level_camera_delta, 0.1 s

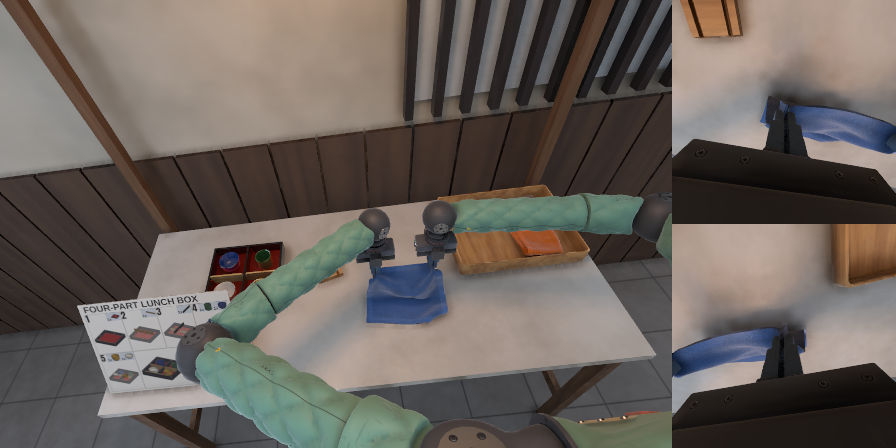R 200 933 653, 0 100 0, 100 0 6, 4. L 25 932 642, 0 100 0, 100 0 6, 4. Base. Camera 1878, -8 74 67, 99 10 0

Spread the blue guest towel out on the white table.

R499518518500500500496 L499518517500500500496 B500500500
